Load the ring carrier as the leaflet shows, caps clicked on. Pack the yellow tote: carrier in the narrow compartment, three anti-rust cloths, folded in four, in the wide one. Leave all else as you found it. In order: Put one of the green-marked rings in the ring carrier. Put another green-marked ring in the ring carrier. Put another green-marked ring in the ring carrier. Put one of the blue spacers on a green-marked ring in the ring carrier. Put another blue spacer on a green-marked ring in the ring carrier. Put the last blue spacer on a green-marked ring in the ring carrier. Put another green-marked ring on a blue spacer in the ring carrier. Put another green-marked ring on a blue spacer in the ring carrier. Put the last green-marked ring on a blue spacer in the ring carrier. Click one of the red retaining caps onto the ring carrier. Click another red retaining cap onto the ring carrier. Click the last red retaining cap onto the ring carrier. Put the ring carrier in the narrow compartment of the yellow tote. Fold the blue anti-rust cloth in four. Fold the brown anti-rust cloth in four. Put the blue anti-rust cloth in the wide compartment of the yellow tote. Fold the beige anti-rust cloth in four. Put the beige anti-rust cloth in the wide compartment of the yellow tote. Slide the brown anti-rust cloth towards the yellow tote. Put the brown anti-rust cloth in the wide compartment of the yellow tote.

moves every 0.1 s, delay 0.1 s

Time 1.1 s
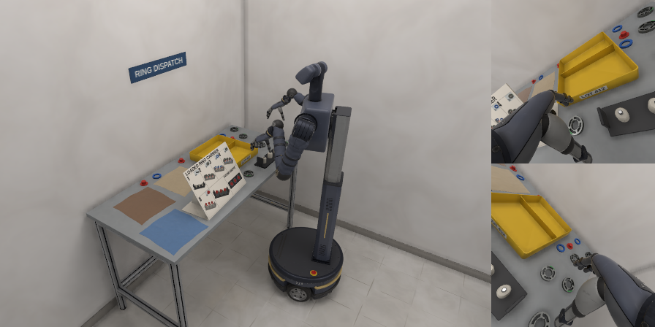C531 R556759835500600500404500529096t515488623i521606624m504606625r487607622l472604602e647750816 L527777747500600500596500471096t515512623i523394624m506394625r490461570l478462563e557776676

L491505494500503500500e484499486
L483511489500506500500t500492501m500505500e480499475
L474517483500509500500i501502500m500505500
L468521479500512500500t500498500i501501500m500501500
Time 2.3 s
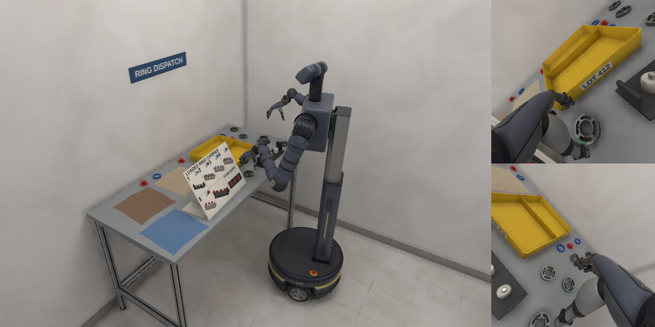C531 R556759836500600500404500529096t515488623i521606624m504606625r487607622l472604602e647750816 L506800734500600500580500440084t515503625i524404625m506403625r490460566l478460560e548775646

hold
L500501500
L500505500
L500511499
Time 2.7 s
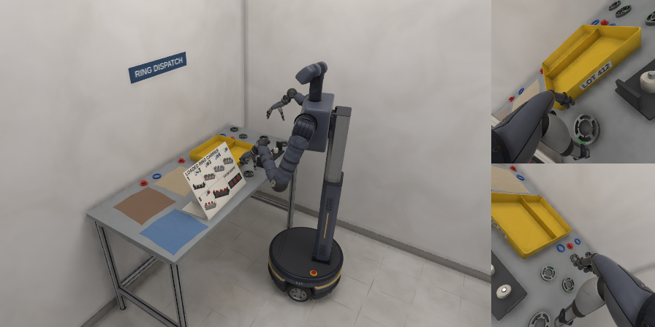C531 R556759836500600500404500529096t515488623i521606624m504606625r487607622l472604602e647750816 L507800734500600500580500440084t515503625i524404625m506403625r491460566l478460560e548775645

L500518499500501500500
L500521499
L500518499
L500513499
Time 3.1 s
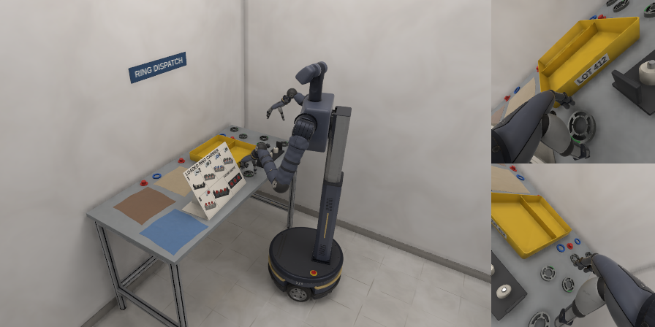C531 R556759836500600500404500529096t515488623i521606624m504606625r487607622l472604602e647750816 L507808734500600500579500439084t515503625i524404625m506403625r491460566l478460560e550776644

L500507500
L500502500
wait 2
L500500500
L500501500
L500502500
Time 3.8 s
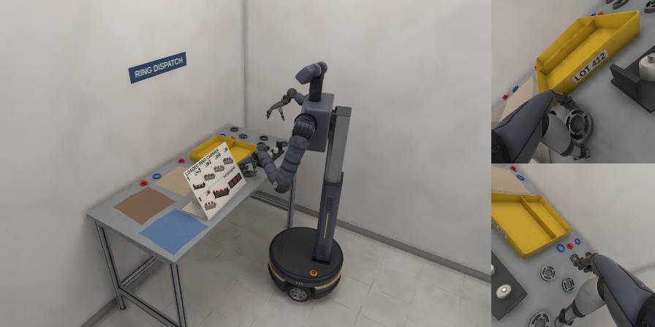C531 R556759836500600500404500529096t515488623i521606624m504606625r487607622l472604602e647750816 L507810734500600500580500439084t515503625i524404625m506403625r491460566l478460560e551776643

L500503500
L500503500
L500502500
L500502500
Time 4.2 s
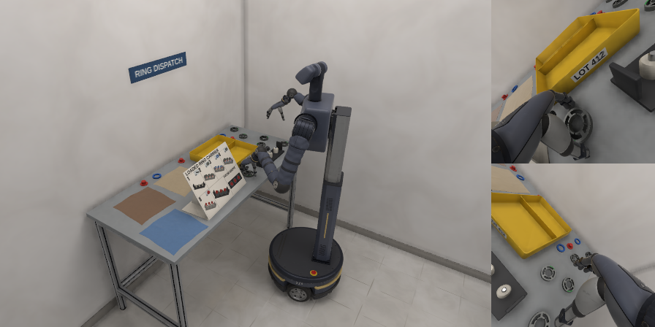C531 R556759836500600500404500529096t515488623i521606624m504606625r487607622l472604602e647750816 L506812734500600500580500439084t515503625i524404625m506403625r491460566l478460560e552776643

L500502500
L500502500
L500502500
L500502500
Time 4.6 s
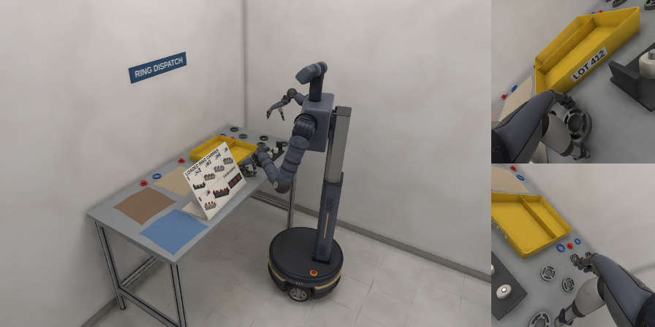C531 R556759836500600500404500529096t515488623i521606624m504606625r487607622l472604602e647750816 L506813734500600500580500439084t515503625i524404625m506403625r491460566l478460560e552776643

L500502500
L500502500
L500502500
L500503499m501500500
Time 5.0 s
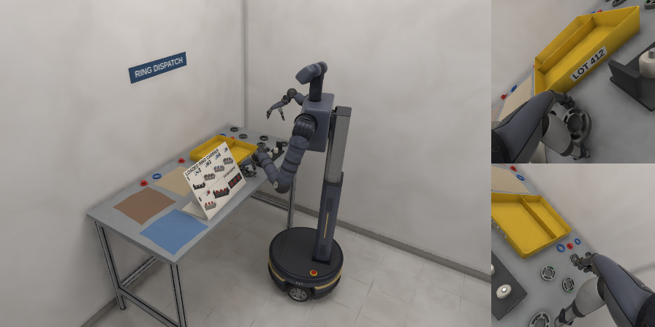C531 R556759836500600500404500529096t515488623i521606624m504606625r487607622l472604602e647750816 L506813734500600500580500439084t515503625i524404625m506404625r491460566l478460560e552776643

hold
L500500500500500500500
hold
hold
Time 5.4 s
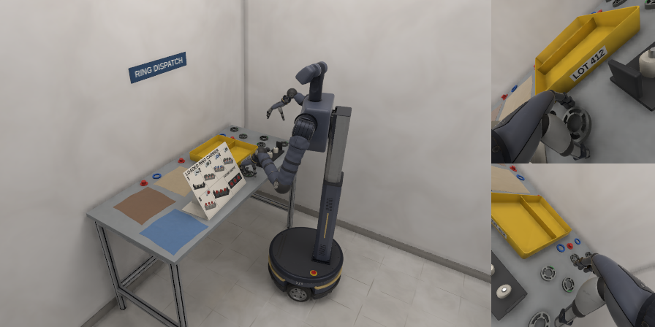C531 R556759835500600500404500529096t515488623i521606624m504606625r487607622l472604602e647750816 L506813734499600501580501439084t515503625i524404625m507403625r491460566l478460560e552776643

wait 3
L500500499
L500499499t500496500i500504500m500505501
Lt500489500i500512500m500512500
Lt500489500m500512500
Lt500490500i500511500m500512500
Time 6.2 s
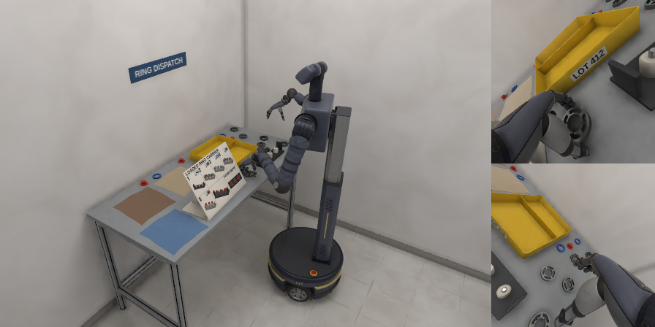C531 R556759836500600500404500529096t515488623i521606624m504606625r487607622l472604602e647750816 L506813734500600501580501439074t515498625i524409626m507409626r491460566l478460560e552776643

Lt500501500i499500500m499500500
Lt500494500i499502500m500502499r500500499l501500499
Lt500486500i499504500m500505499r500500497l501500497
Lt501481499i500507500m500508499
Lr500500497l500500497
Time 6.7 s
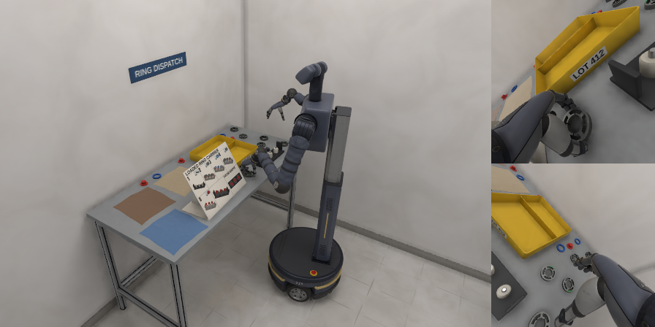C531 R556759836500600500404500529096t515488623i521606624m504606625r487607622l472604602e647750816 L506813734500600500580501439065t515494625i523414626m506414625r491460565l479460559e552776643

Lt500482499i500509500m500510499r499500497l500500498
Ll500500498
Lr500500497l501499498
Ll501499498
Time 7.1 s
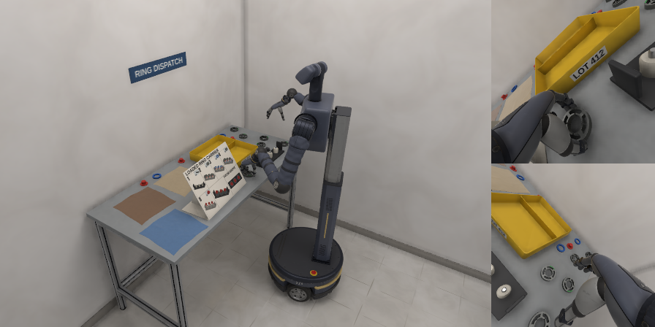C531 R556759836500600500404500529096t515488623i521606624m504606625r487607622l472604602e647750816 L506813734500600500580501439064t515493625i524415626m506414625r490460561l479460555e552776643

L500499500r500499497l500499498
L500494500
L500486500t501482499r500499498l500500498
L500475500
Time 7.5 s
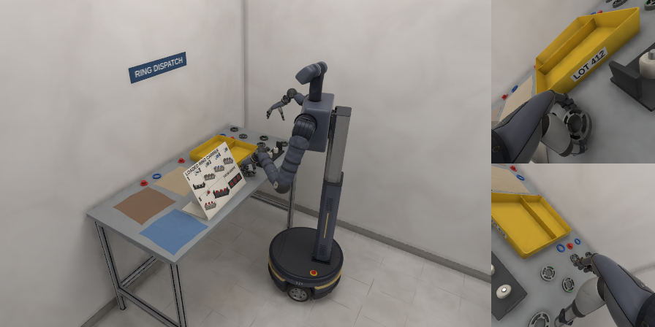C531 R556759836500600500404500529096t515488623i521606624m504606625r487607622l472604602e647750816 L506812734500600500580500439064t515493625i524415626m507414625r490459558l478459553e552776643

L500466501
L501458502i499509499r499499499l500499499
L504456506
L512463516499504499500
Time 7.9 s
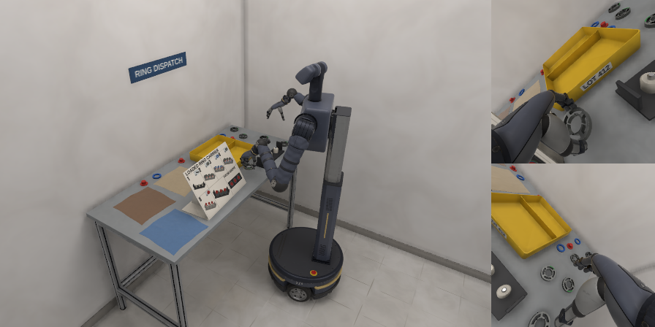C531 R556759835500600500404500529096t515488623i521606624m504606625r487607622l472604602e647750816 L507796734499600501580501440063t515493625i524415626m506414625r490458557l478459551e549776645

L521475528499508499500
L527487535500510500500
L529495538500511500500e498498528
L529499538500511500500e499498528
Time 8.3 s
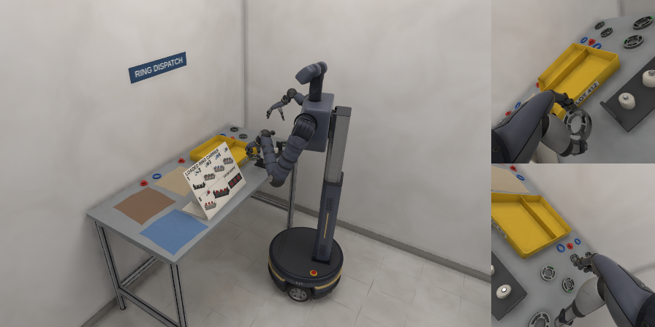C531 R556759836500600500404500529096t515488623i521606624m504606625r487607622l472604602e647750816 L516787747500600500572500431063t515493625i524415625m506414625r490458556l478458551e546775657

L528499538500511500500
L529500539500511500500
L528501537500510500500e496493526
L522510527500508499500e490493514
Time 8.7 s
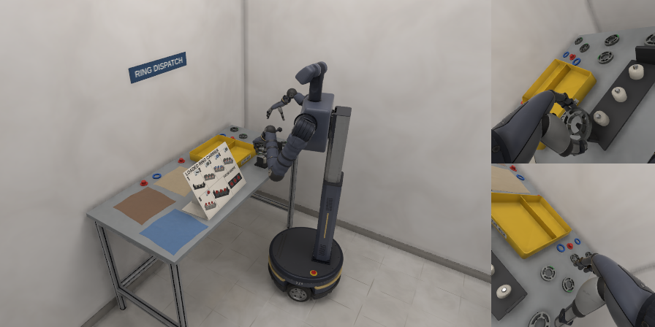C531 R556759836500600500404500529096t515488623i521606624m504606625r487607622l472604602e647750816 L528788763500600499560500420063t515493625i524415625m507414625r490458556l478458551e546774670

L513519516501505499500e489495502
L505521507e491497496
L501515501e492497494
L500508499
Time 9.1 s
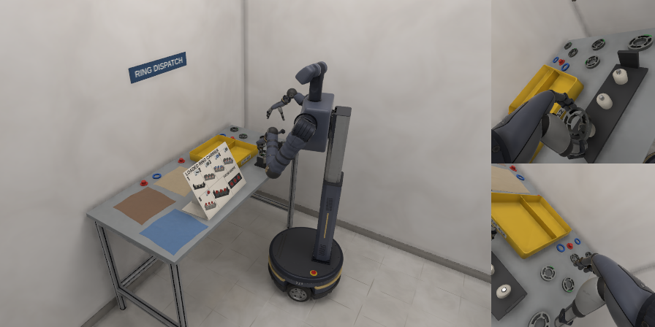C531 R556759836500600500404500529096t515488623i521606624m504606625r487607622l472604602e647750816 L533795770501600500555499416063t515493625i524415625m506414625r490458556l478458551e542772673

hold
hold
hold
hold
L500501499500500501500
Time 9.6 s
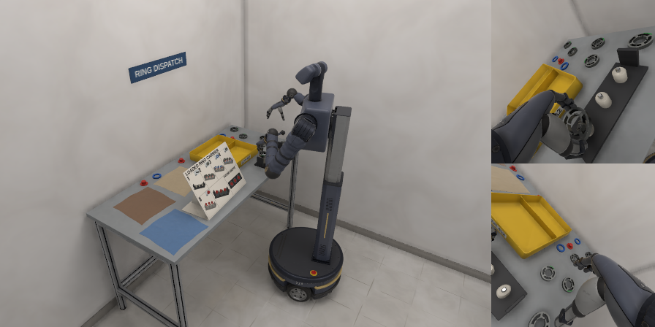C531 R556759836500600500404500529096t515488623i521606624m504606625r487607622l472604602e647750816 L533796770501600500555500416063t515493625i524415625m506414625r490458556l478458551e541771672

L500504499
L500505500t502482499i498508500r500499499
L500505500
L500504499
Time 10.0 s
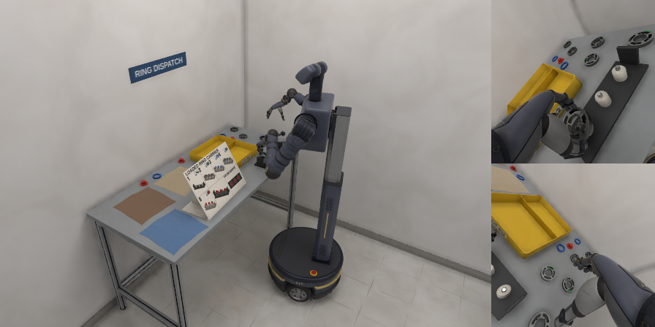C531 R556759836500600500404500529096t515488623i521606624m504606625r487607622l472604602e647750816 L533798770500600500555500416064t515493625i524415625m506414625r490458556l478458551e541772672

L500505499
L500505500
L500505500
L500505500
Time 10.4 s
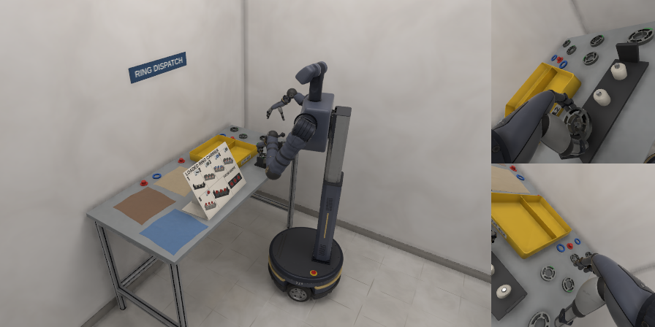C531 R556759836500600500404500529096t515488623i521606624m504606625r487607622l472604602e647750816 L533800770500600500555500416064t516493625i523415626m506414625r490457556l478458551e542772671

L500505499
L501504499
L501504500
L500505500t500482499
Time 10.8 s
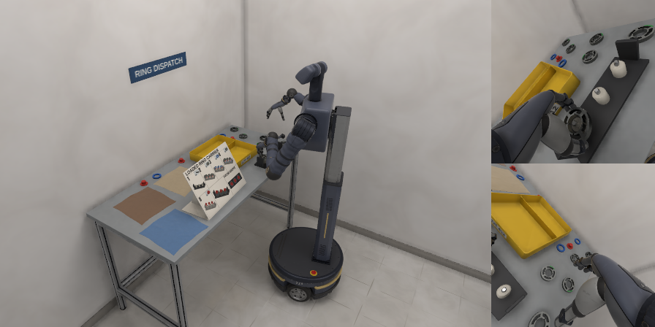C531 R556759836500600500404500529096t515488623i521606624m504606625r487607622l472604602e647750816 L533802770500600500555500416064t516493625i523415626m506414625r490457556l478458551e542772670

L500505500
L500505500
L500505500
L500505499
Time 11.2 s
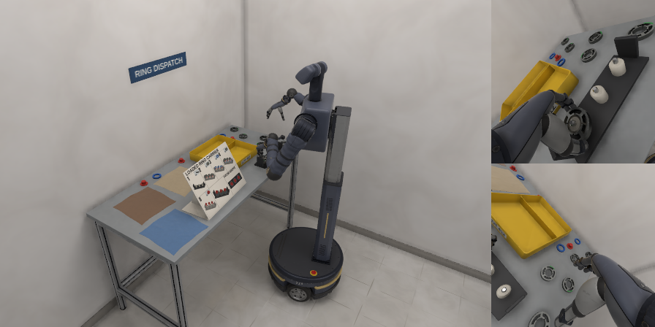C531 R556759836500600500404500529096t515488623i521606624m504606625r487607622l472604602e647750816 L533805770500600500555500416064t516493625i523415626m506414625r490457556l478458551e543773670

L500505499
L500504500
L500504500t499482499
L500505500
